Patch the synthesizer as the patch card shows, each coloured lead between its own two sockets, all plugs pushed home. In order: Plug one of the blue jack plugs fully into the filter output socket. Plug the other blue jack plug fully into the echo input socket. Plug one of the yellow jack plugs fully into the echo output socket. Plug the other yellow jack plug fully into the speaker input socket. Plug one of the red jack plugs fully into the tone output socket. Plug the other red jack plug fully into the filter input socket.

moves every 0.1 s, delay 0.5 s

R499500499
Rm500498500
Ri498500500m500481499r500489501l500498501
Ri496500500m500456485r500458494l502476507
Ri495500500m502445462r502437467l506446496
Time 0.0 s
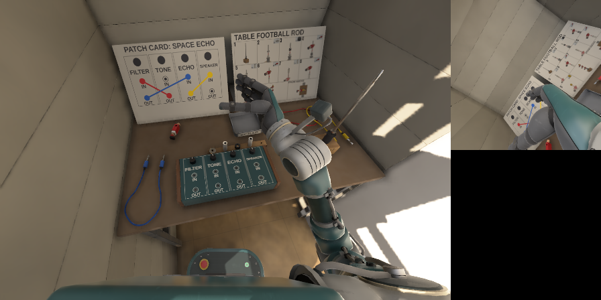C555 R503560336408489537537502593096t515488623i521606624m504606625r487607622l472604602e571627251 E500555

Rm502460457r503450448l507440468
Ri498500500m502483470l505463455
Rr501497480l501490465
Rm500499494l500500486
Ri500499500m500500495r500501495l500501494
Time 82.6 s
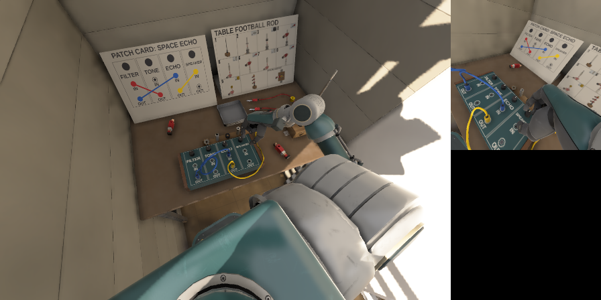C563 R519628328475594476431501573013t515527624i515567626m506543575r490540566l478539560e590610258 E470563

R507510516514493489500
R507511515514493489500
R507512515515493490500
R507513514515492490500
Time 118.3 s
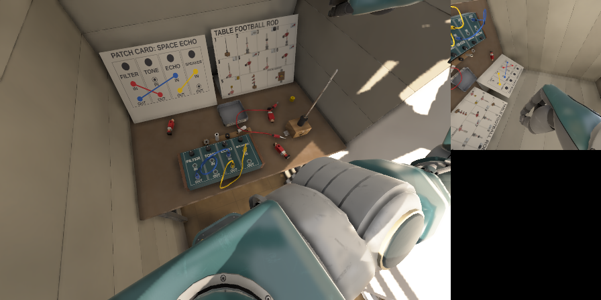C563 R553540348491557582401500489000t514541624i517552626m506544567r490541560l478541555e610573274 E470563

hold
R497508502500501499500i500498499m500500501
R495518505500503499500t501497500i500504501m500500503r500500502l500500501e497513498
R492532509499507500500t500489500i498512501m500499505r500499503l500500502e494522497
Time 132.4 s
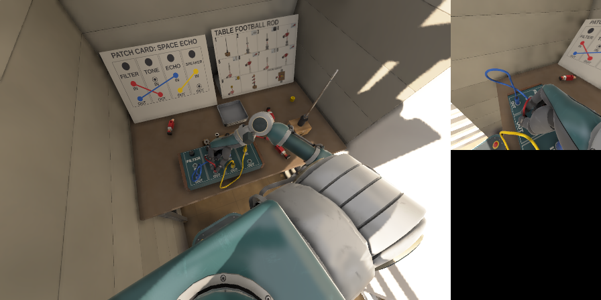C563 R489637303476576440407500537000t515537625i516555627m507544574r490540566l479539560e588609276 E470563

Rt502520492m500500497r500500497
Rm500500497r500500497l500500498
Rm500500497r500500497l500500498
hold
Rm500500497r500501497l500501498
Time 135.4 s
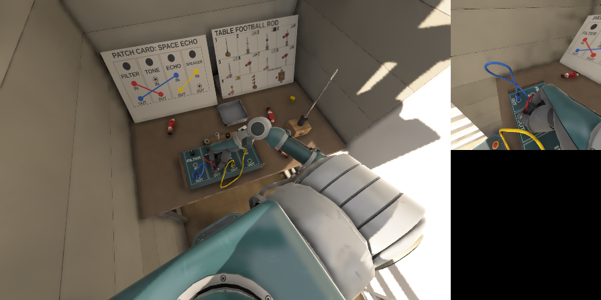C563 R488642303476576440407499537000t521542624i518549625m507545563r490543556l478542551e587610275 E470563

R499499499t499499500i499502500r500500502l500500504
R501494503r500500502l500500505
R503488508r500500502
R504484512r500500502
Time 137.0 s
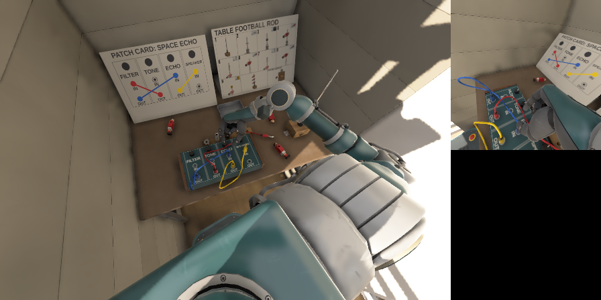C563 R502622324478589460412501548014t515527624i515567625m506543574r490541566l479539560e595599282 E470563

R529515517511514489500
R528516515510514489500
R526516513510515489500
R523515511509515489500
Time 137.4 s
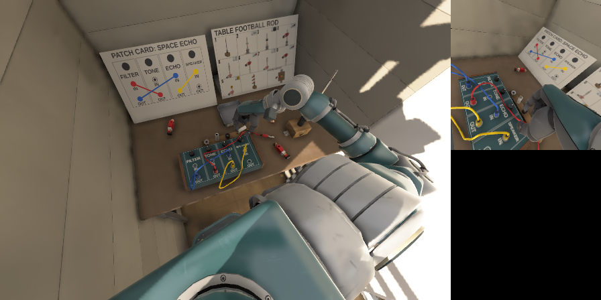C563 R514623334486597480421501562014t515527624i515567625m506543574r490541566l479539559e600595277 E470563

R520515509507516489500
R517513507506516489500
R514511506506517490500
R511509505505517490500
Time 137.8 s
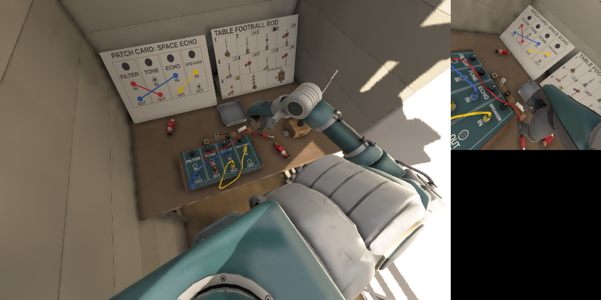C563 R527629341498600496435502576014t515527624i515567625m506543574r490541566l479539559e601596269 E470563

R509507504504517489500
R507506502503518489500
R506505501503518490500
R505505501502518490500
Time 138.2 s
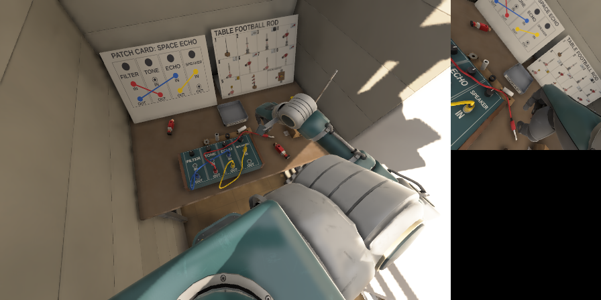C563 R536635345514599505453502588014t515527624i515567625m506543574r490541566l479539559e599600264 E470563

R504505501501517490500
R503507501500518490500
R502508500500518490500
R502512499499517491500
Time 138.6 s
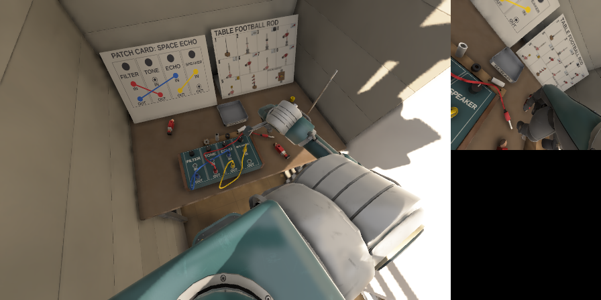C563 R540638347529596505477502597014t515527624i515567625m506543574r490541566l479539559e594605266 E470563

R502515499499515492500
R501518499499511495500
R501518499499506497500
R501512498500503498500
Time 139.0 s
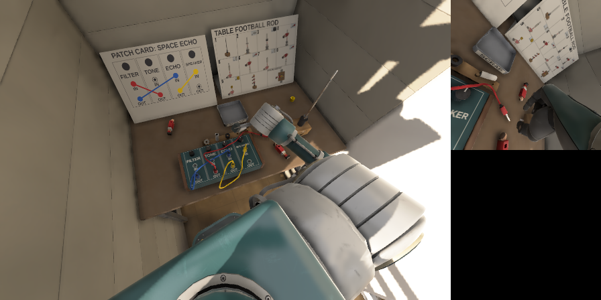C563 R543640347542591497502502600014t515527624i515567625m506543574r490541566l479539559e586612272 E470563

R500504498500501499500
hold
hold
hold
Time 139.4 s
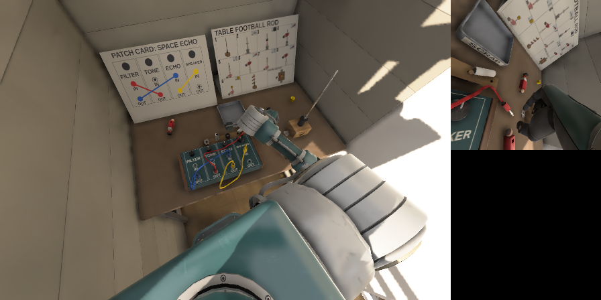C563 R544646347549586487521503598014t515527624i515567625m506543574r490541566l479539559e578617276 E470563

hold
R499506503500501497500
R498514507499502494500
R497521510498502491500
R497523510498502490500
R497521507499502493500
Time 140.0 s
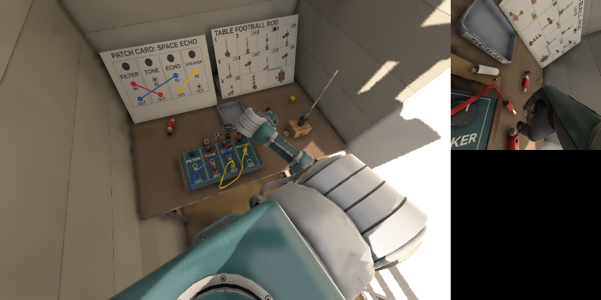C563 R544648346550586486522503597014t515527624i515567625m506543574r490541566l479539559e577618276 E470563

R497516503t500502500i500497500
R498511500500500500500t500505500i500495500
R500508499i500495500
Rt500504500i500495500
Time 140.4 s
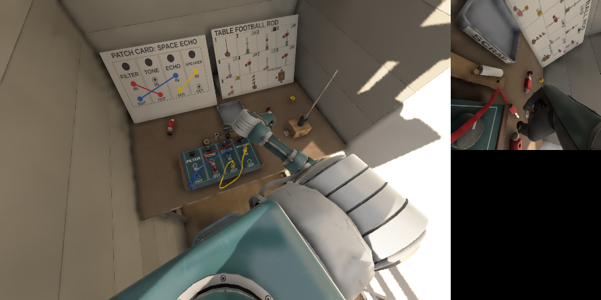C563 R544653349555582484524503597014t515527624i515567625m506543574r490541566l479539559e573619279 E470563

Rt500504500i501495500
R500505497t500504500i501494500
Rt500504500i501493499
Rt500504500i501492499
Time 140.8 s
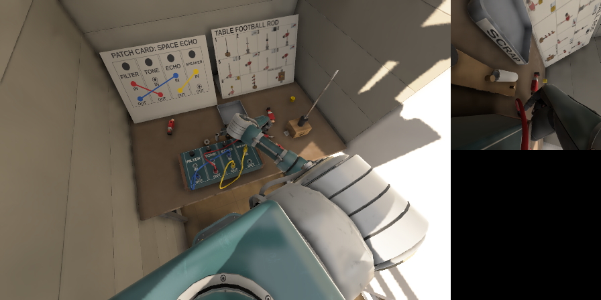C563 R544660351560578482526502596010t515529624i515565625m506543574r490541566l479539559e569621280 E470563

Rt500504499i501492498
Rt501512496i503484495m500500497r500500498l500500498
R500505496t502520492i504476490r500500497l501500497
R500502496t503521492i505474489m500500497r500500497
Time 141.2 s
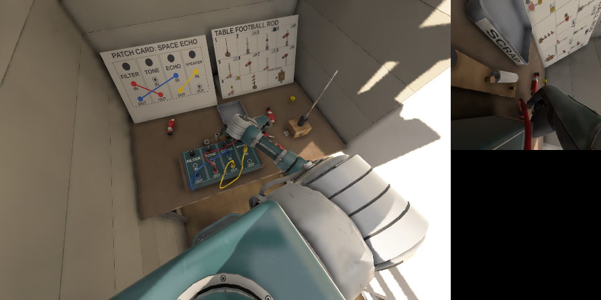C563 R544660352561578483526501597004t515534624i515562626m506544574r490541566l479539559e569621281 E470563

R500499496i505473489m500500497r500500497l501501497
R500494496t502520492m500500497r500500497
R500488497m500500497r500500497l500500498
R500482498t501515495i503481493m500500497r500500497l500500498
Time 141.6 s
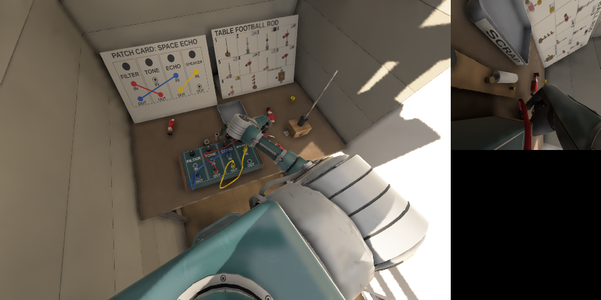C563 R544660352561578483526501597001t515536624i515561627m506544574r490540566l478539559e569621281 E470563

R500481499t500510497i502487496m500500497l500500498
R500487499m500500497r500501497l500501498
R499494499m500500497l500501498
Rt501511496m500500497
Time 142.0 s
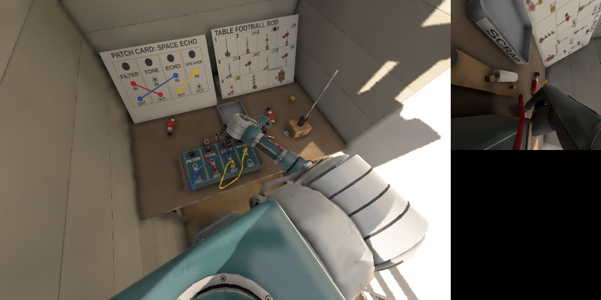C563 R544659351560578482526502597000t515536624i516559626m506544570r490540562l479540555e569621280 E470563

Rm500501498r499501499l500501499
hold
R500498499500499501500
R500495499501497503500t501513496i502486495r500501499
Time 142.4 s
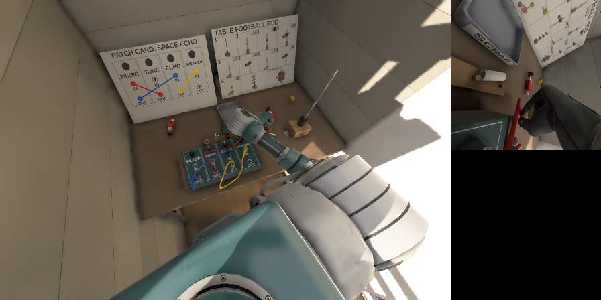C563 R544653351560578482526502597001t515535624i516559626m506544566r490541558l479540553e570620281 E470563

R500490500502494506500e515493496
R500486500502491509500r500501499
R500482501502489511500
R499480500502487513500
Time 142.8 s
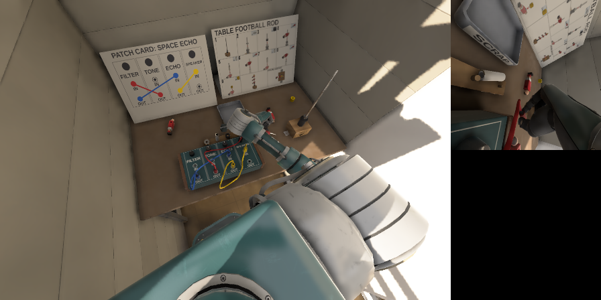C563 R543653351560578482526502597002t515535624i516559626m506545563r490542557l478542551e570620282 E470563

R498478500502486514500
R497478500501486514500
R496477500500486514500
R494477499499486514500
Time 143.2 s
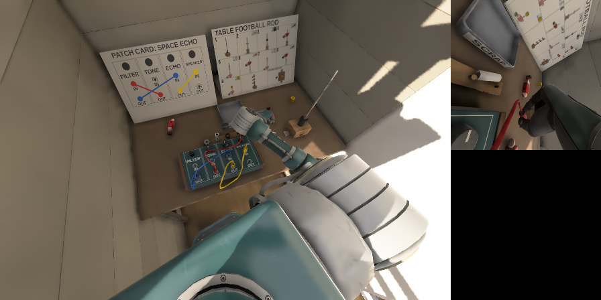C563 R543650351555583488518503598002t515535624i516558626m506545563r490543556l478542551e575618280 E470563

R493477498499487514500
R491476497498487513500e515487494
R489475497497486513500
R487475496497486513500
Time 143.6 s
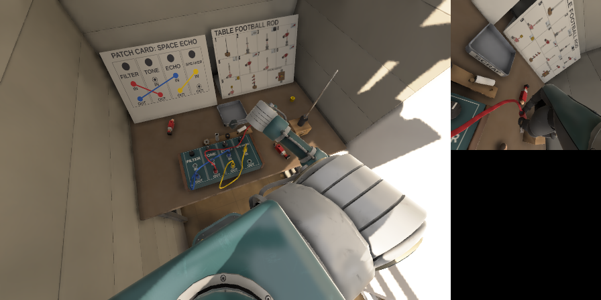C563 R542642352540592498499502600002t515535624i516558626m506545563r490543556l478542551e584613275 E470563

R484475495496486514500t502514496i502485495
R481474493495486514500t502513496i502487495
R478474492495486513500t502514496i502486495
R475475490494486512500t501513496i502487495m500500499
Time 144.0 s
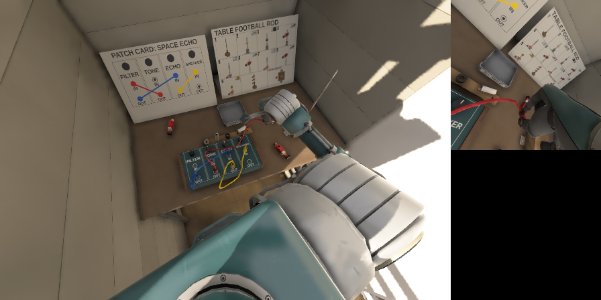C563 R538633352521598502480502598002t515535624i516558626m506545563r490543556l478542551e590608272 E470563

R471475488493487512500
R467476486492487513500t502516494i503484494
R463478484491487513500t501514496i502487496
R460481482491488513500t502516495i503484495
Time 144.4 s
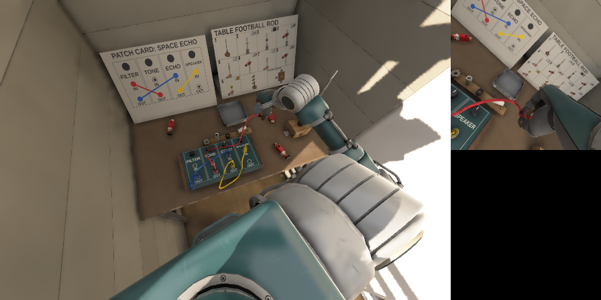C563 R531623351502600499461501592002t515535624i516558626m506545563r490543556l478542551e593605273 E470563

R457485480490489513500t502518494i503481493
R454490477489489513500t502520492i504479491
R452495474489489512500t502522491i504476490
R452501472488489512500t503525489i503474488
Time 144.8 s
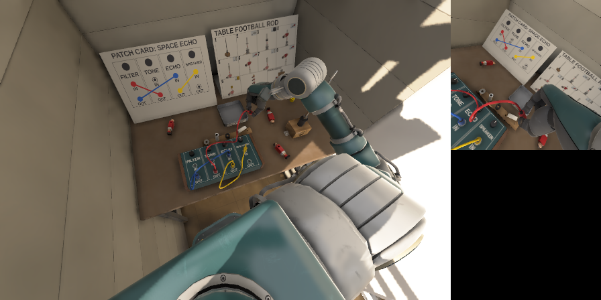C563 R520613346486598489444501583002t515535624i516558626m506545562r490543556l478542551e592603280 E470563

R453508470488489511500t504526489i501473487e473522504
R456515469487489511500t506526489e471525497
R460523469488489510500i504474488e473525490
R465530470488490509500
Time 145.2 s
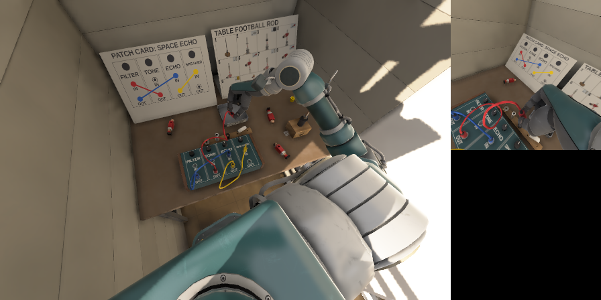C563 R502606338472592472431501573001t515535624i517558626m506545562r490543556l478542551e587604289 E470563

R471536472489492508500t505522491i504477490
R479537477491494506500t505524490i505475489
R487534484494497504500t504523491i504478490
R493529489496499502500t504525490i505475489
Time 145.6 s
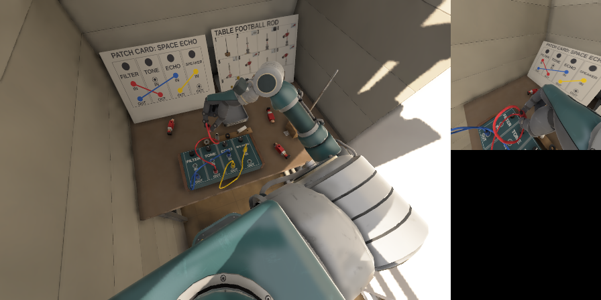C563 R483608326464580453421501561001t514536624i517558626m506545562r490543556l478542551e576612291 E470563

R496524492497501502500t504523491i504477490
R497521494498501501500t502515495i501484494
R498515496499501501500t502513496i502488496
R499507498
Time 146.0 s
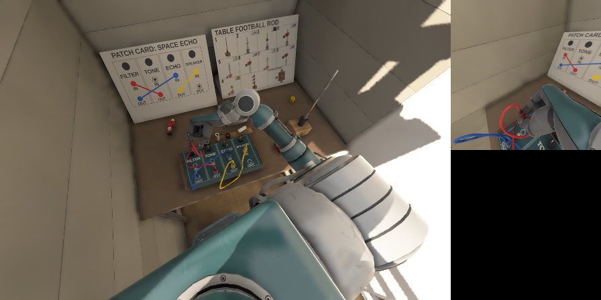C563 R471622315463568437414500551001t516535624i516558626m506545562r490543556l478542551e568620284 E470563

hold
hold
hold
hold
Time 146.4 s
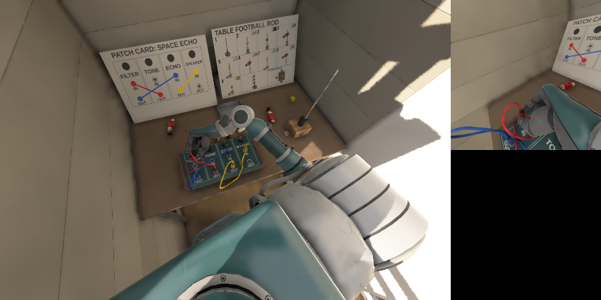C563 R469632311461563433414500551001t516535624i516558626m506545562r490543556l478542551e567623278 E470563

R500502498503500499500
R500505498505500498500
R501507497506500498500
R500507498504500498500
R500508498503500499500
R499507499501500500500
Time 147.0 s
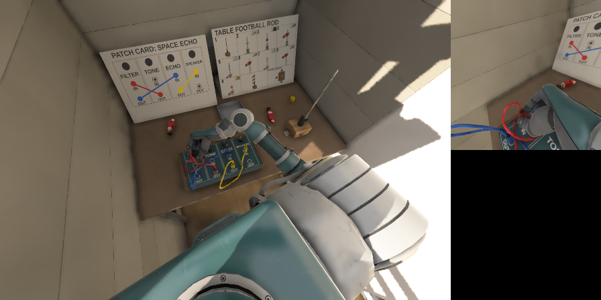C563 R469634311460563433414500551002t516535625i516558626m506545562r490543556l478542551e567623277 E470563

R500505499
Rt500513496
hold
hold
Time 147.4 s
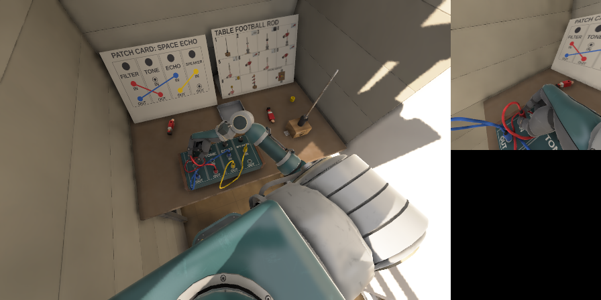C563 R469637311462568437414499551002t516535625i516558626m506545562r490543556l478542551e568623276 E470563

R499503498t501516494i503484494
R499506499t501517494
R499508499i503483494e497502495
R500508499
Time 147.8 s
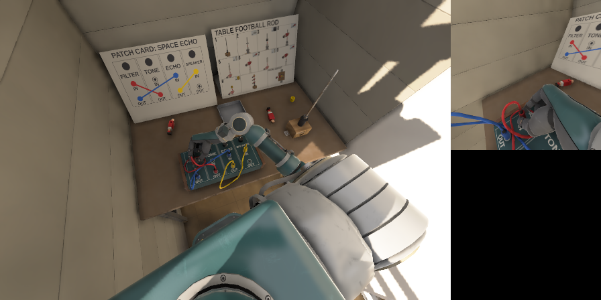C563 R469639311462569438414498551002t516535625i516559626m506545562r490543556l478542551e568623276 E470563

R500509498t501518494i503481493
R500510498t501521492i503478491
Rt501524490i503475489
R500504499t501527488i503472486
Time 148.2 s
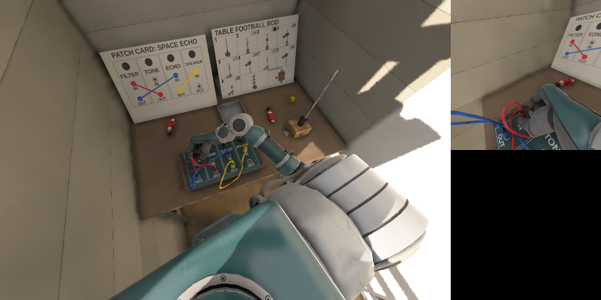C563 R469640311462569438414498551001t516535624i516559626m506545562r490543556l478542551e568623275 E470563

Rt501530486i503469484
Rt502532484i505466481
Ri506466482
R500502498t501517494i503482493
